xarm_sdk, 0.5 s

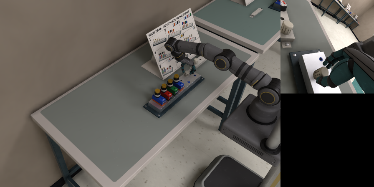R 538 -23 72, 0 -1 -100, -87 -50 0, 30, tips 13 18 105, 20 61 105, 6 61 106. Base. Camera -119 1092 1173, 48 -51 -71, -73 -68 0
arm.set_servo_cartesian([538.0, -22.7, 72.3, 179.8, -0.4, -60.3])
arm.set_gripper_position(321)
arm.move_thumb(12.6, 17.7, 104.9)
arm.move_index(19.7, 60.5, 105.0)
arm.move_middle(5.6, 61.0, 105.6)
base.move(0.0, 0.0, 0.0)

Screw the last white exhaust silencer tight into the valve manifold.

arm.set_servo_cartesian([543.2, -43.9, 118.0, 179.7, -0.4, -45.6])
arm.set_gripper_position(323)
arm.move_thumb(12.8, 17.8, 105.0)
arm.move_index(19.7, 59.8, 105.8)
arm.move_middle(5.5, 60.6, 105.6)
base.move(0.0, -0.1, 0.0)
